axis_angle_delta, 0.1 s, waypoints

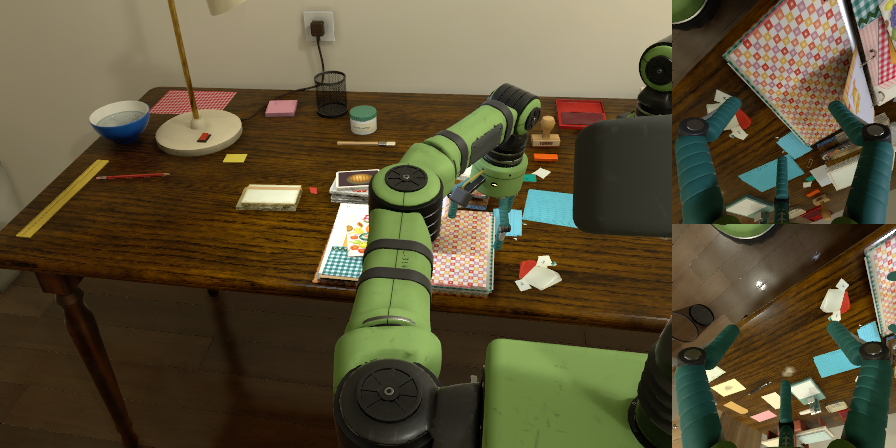R 545 -73 936, 0 0 -100, 0 100 0, 102. L 636 137 831, 8 11 -99, 13 98 12, 102. Camera -275 153 1490, 78 21 -58, 21 -97 -7

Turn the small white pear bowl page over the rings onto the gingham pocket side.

right position: 0.0 0.0 0.0; rotation: -0.92 -0.19 -0.34 0.1; gripper: 10.2
left position: -0.1 0.5 0.3; rotation: -0.03 -0.06 -1.00 8.5
